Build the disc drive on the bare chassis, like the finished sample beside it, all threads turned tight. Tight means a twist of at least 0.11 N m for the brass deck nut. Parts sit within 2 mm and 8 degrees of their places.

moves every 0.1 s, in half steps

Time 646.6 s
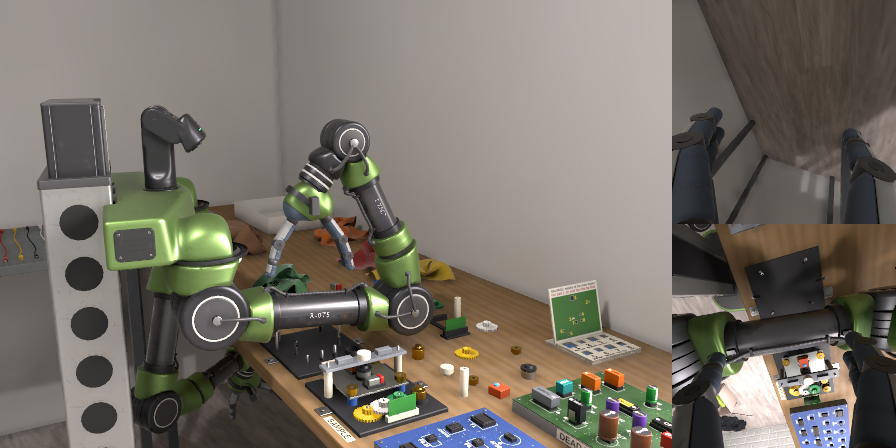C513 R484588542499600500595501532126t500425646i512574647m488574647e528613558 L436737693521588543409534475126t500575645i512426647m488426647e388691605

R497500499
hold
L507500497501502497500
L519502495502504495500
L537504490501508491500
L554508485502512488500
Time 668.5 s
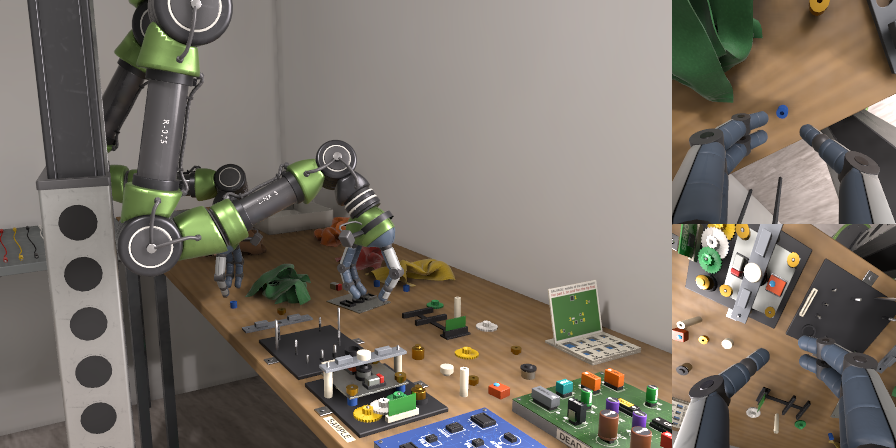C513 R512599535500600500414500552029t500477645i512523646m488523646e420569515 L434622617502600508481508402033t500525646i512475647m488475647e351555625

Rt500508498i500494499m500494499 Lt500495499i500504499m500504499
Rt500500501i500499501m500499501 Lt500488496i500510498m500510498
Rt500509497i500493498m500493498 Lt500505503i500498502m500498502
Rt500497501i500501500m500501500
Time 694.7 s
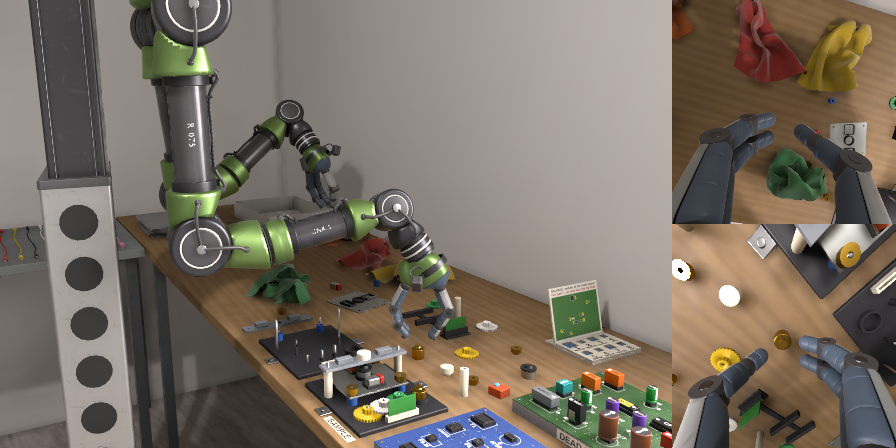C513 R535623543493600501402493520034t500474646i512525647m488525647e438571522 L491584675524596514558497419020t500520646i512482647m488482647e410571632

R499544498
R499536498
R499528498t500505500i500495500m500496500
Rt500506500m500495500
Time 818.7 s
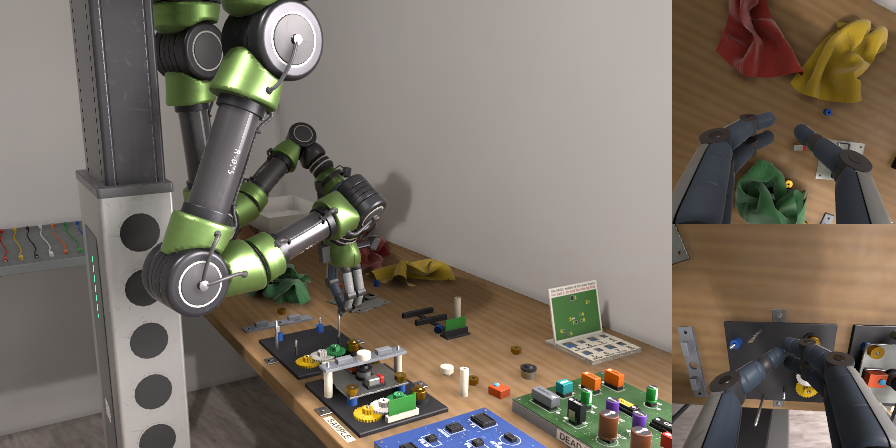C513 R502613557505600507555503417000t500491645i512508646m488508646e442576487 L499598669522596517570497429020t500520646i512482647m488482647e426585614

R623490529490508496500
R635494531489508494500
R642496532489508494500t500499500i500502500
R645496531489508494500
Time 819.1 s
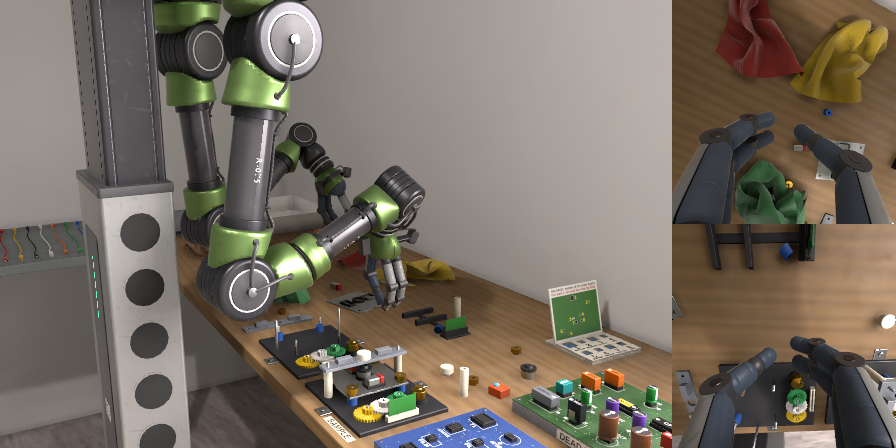C513 R523612562508600501552496415015t500483646i512516647m488516647e459584502 L499598670522596517570497429020t500520646i512482647m488482647e426585614

R648496532489508494500
R648496532489508494500
R629496528491508493500
R604498523491506495500
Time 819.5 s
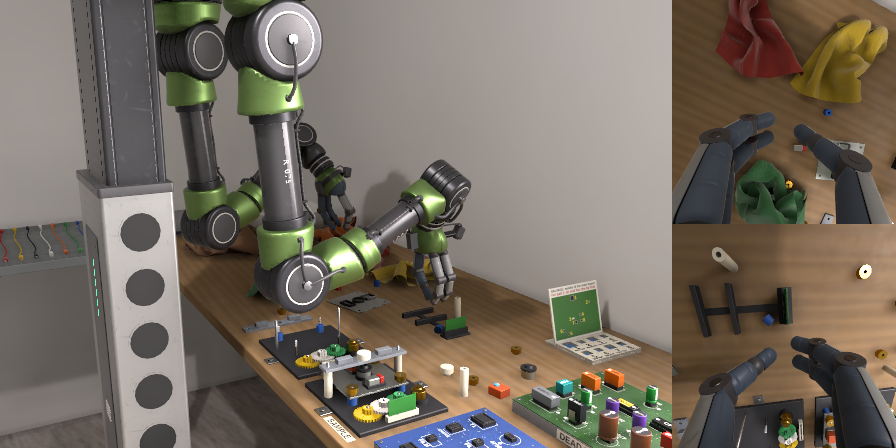C513 R547612568511599494548490413015t500483646i512516647m488516647e480585515 L499598669522596517570497429020t500520646i512482647m488482647e426585614

R563498514
R531498507
hold
R502498499
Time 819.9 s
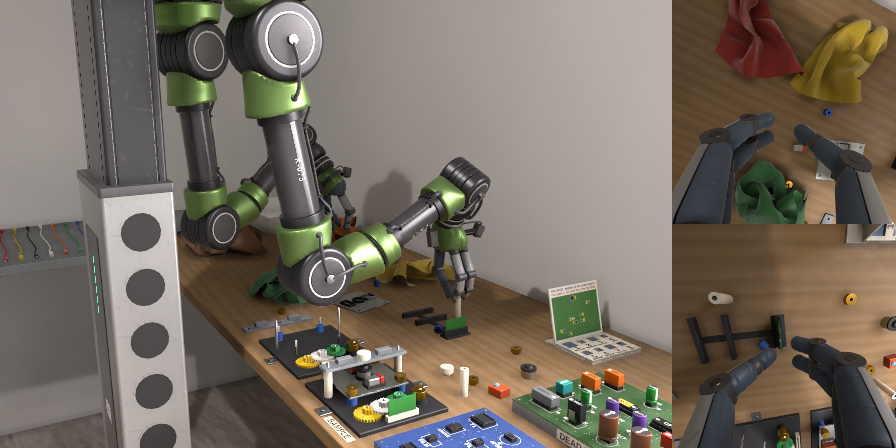C513 R556612570512599491546487412015t500483646i512516647m488516647e487584519 L499598669522596517570497429020t500520646i512482647m488482647e426585613

hold
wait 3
R497500499
hold
hold
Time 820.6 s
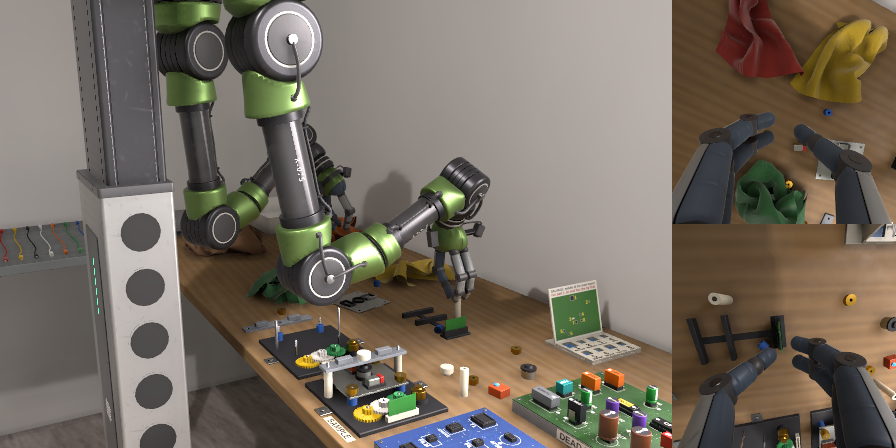C513 R556612570512599492546487412015t500483646i512516647m488516647e487584519 L499598669522596517570497429020t500520646i512482647m488482647e426585614

R500496500 L499494498
R500482500e500482500 L499482498e501482502
R499462498e500464500 L499462498e501464502
R497446499e500450500 L497446499e501450502
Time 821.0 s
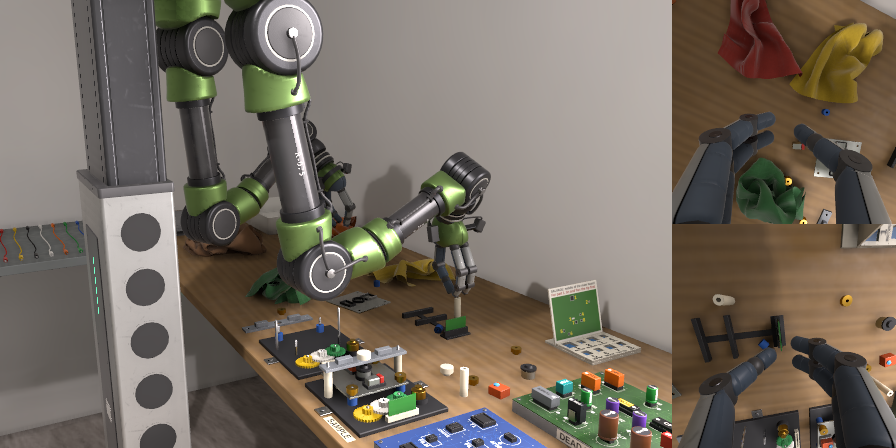C513 R556609570512599492546487412015t500483646i512516647m488516647e487582519 L499594669522596517570497429020t500520646i512482647m488482647e426583614

R497438499e503446501 L497438499e503446503
R497440499e503446501 L497440499e503446503
R499450498e500446500 L497450499e499446498
R499470498e497462499 Le497462497
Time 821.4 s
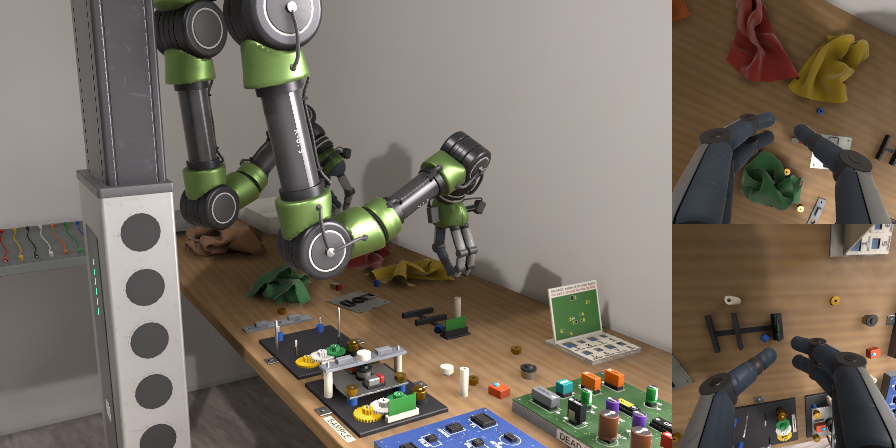C513 R556599570512599492546487412015t500483646i512516647m488516647e487573519 L499585669522596517570497429020t500520646i512482647m488482647e426574614

hold
L499496498
hold
hold
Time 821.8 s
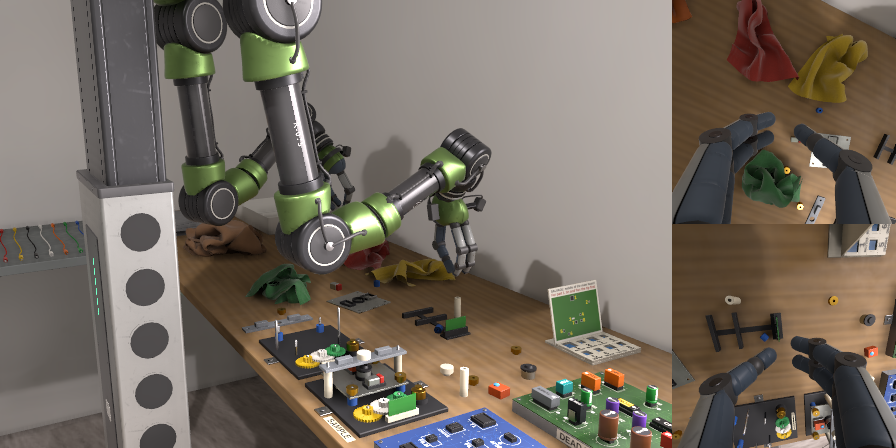C513 R556599570512599492546487412015t500483646i512516647m488516647e487570519 L499584669522596517570497429020t500520646i512482647m488482647e426571613

R500516500498500505500
R502538499493500509500
R501568497493502509500
R501586497
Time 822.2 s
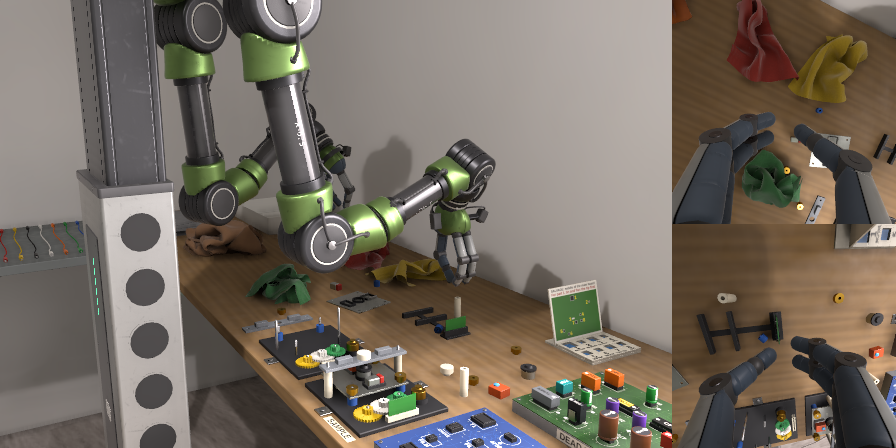C513 R556606570508599488546486412015t500483646i512516647m488516647e488570519 L499584669522596517570497429020t500520646i512482647m488482647e426571614

R499578498497500503500
R499556498
R497530499
R497516499 L497498499
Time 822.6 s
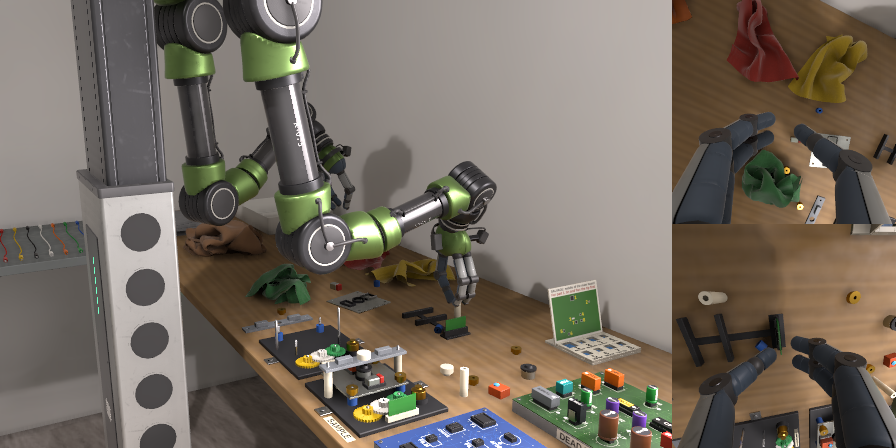C513 R556615570507599487547486413015t500483646i512516647m488516647e487570519 L499584669522596517570497429020t500520646i512482647m488482647e426571614

hold
hold
hold
R499498498
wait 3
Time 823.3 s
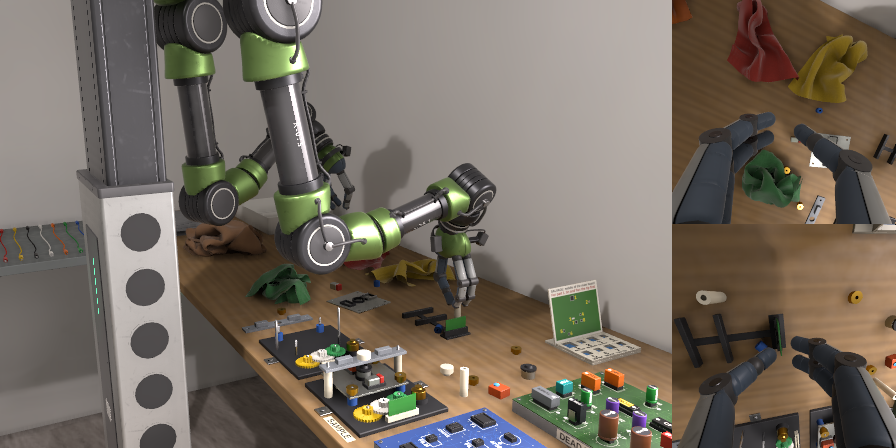C513 R556616570507599487547486413015t500483646i512516647m488516647e486570519 L499584669522596517570497429020t500520646i512482647m488482647e426571614

R499516498502502499500
R502534499
R499546498
R500544500500502500500
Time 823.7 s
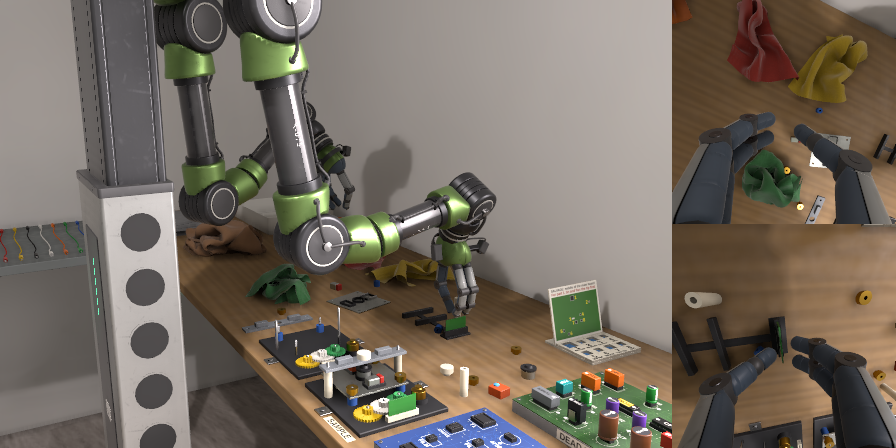C513 R557621570507599488546486412015t500483646i512516647m488516647e486570518 L499584669522596517570497429020t500520646i512482647m488482647e426571614

R499536498
R500528500t500505500i500495500m500495500
R499516498i500494500m500494500
Rt500505500m500494500
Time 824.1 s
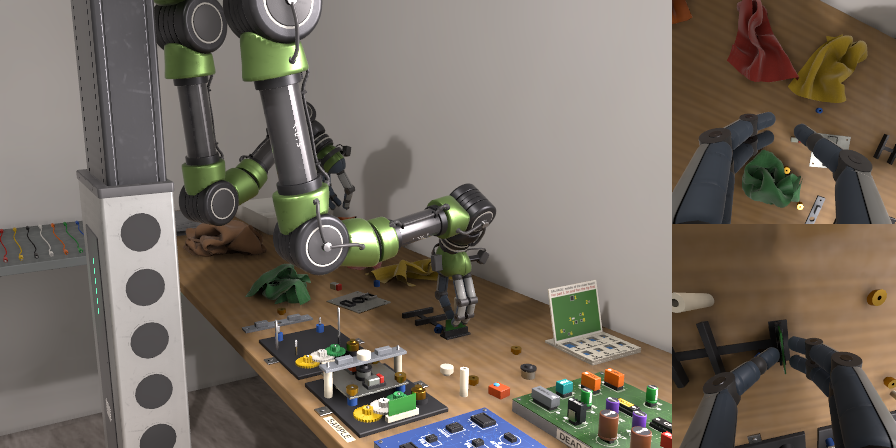C513 R557626570507599488545486412007t500487646i512512647m488512647e486571518 L499584669522596517570497429020t500520646i512482647m488482647e426571614

Rt500506500i500494500m500494500
Rt500505500i500494500m500494500
Rt500506500i500494500m500494500
Rt500504498i500497498m500496498
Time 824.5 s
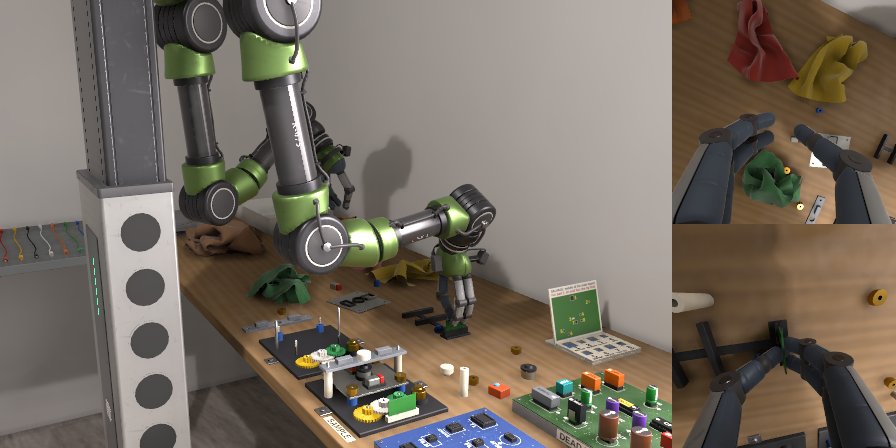C513 R557626570507599488545486412000t500491647i512507648m488507648e486571518 L499584669522596517570497429020t500520646i512482647m488482647e426571614

Rt500506496i500496497m500496497
Rt500510496i500493497m500492497
Rt500510496i500492497m500492497
Rt500511496m500491497
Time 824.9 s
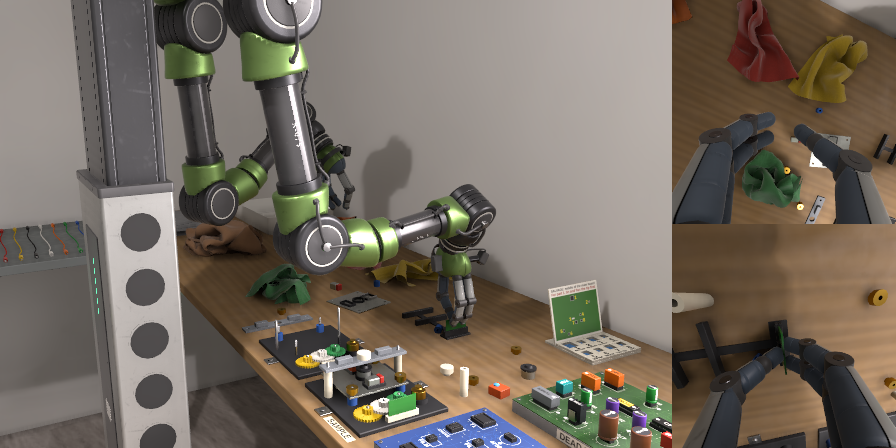C513 R557626570507599488545486412000t500492646i512507647m488506647e486571518 L499584670522596517570497429020t500520646i512482647m488482647e426571614

Ri500491497m500491496
Rt500512495m500490496
R497486499t500513494i500490496m500489495
R497466497
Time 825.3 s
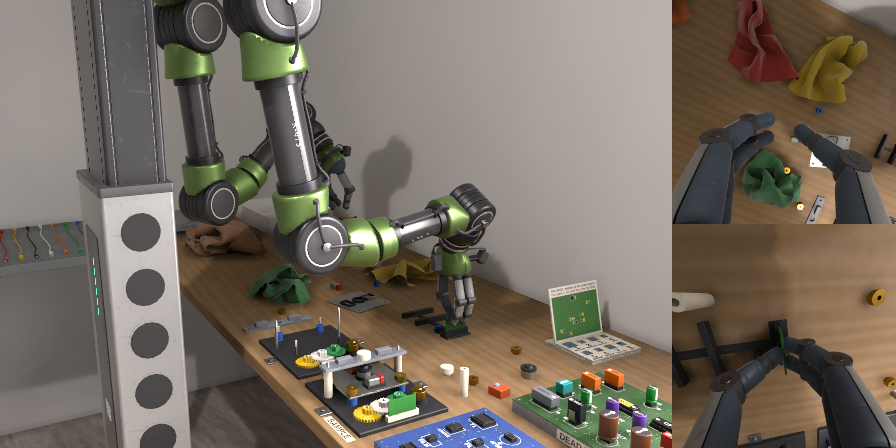C513 R557625570507599488545486412000t500492646i512506647m488506647e486571518 L499584670522596517570497429020t500520646i512482647m488482647e426571614

R482444488t500514494i500489495m500488495
R456430475499500503500t500515493i500488495
R422432455t500516492i500487494m500487494
R394446439497500503500
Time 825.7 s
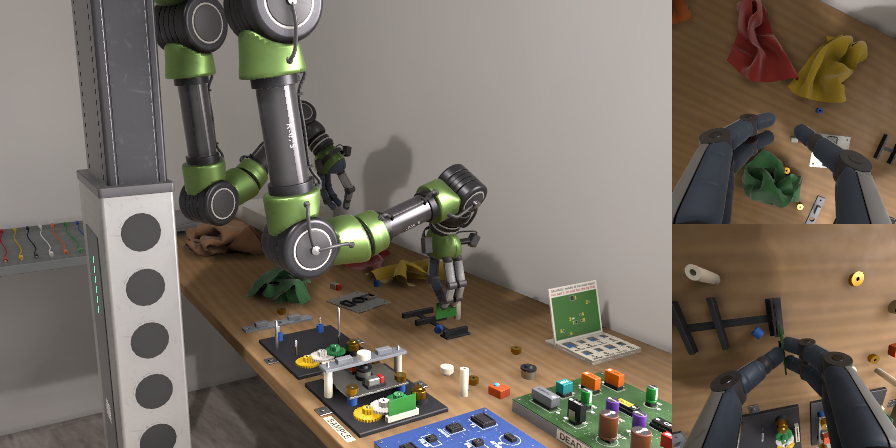C513 R549614565506599488545486412000t500493645i512506647m488506647e481571516 L499584670522596517570497429020t500520646i512482647m488482647e426571614

R374462427495500504500t500517491i500486493m500485493
R363478421495500504500
R358488418496500506500t500518491i500485493
R358496418496500506500t500519490i500484492m500484492
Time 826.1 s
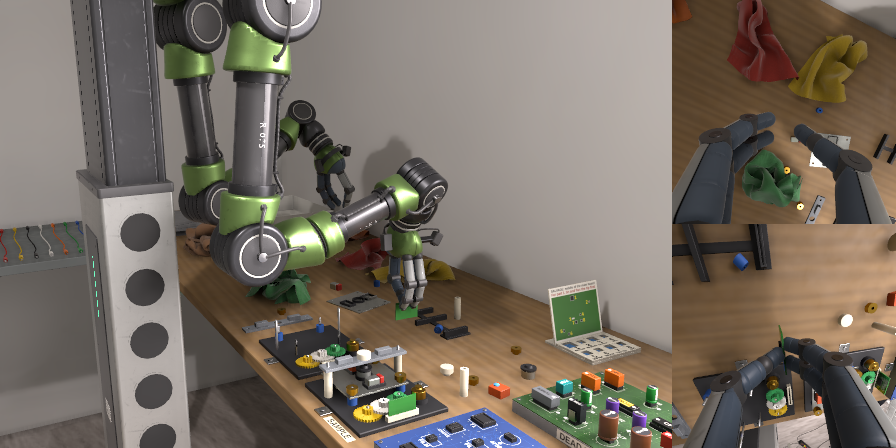C513 R527611552504599486546485412000t500493645i512506647m488506647e462571505 L499584669522596517570497429020t500520646i512482647m488482647e426571614

R363504421496500506500
R367510424495500504500t500520489i500483492m500482491
R374522427495500504500
R384538434495500504500
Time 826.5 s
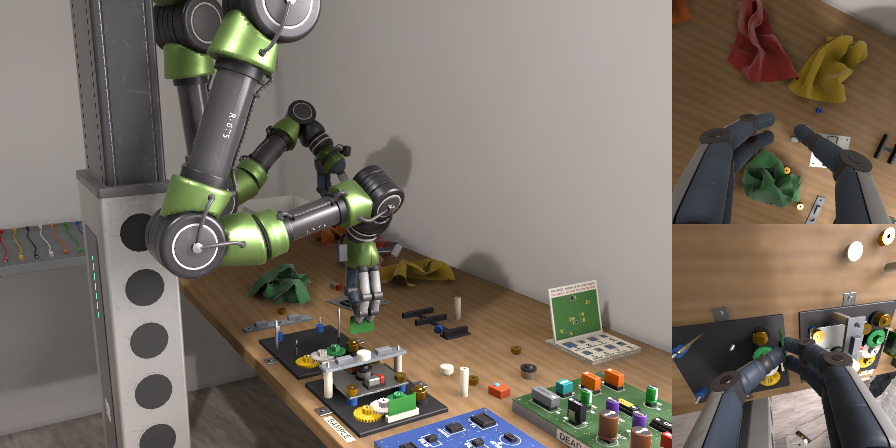C513 R505613539502599483546484413000t500493645i512506647m488506647e440563492 L499584669522596517570497429020t500520646i512482647m488482647e426571614

R408546448
R444546466
R474534482499500503500
R491522493
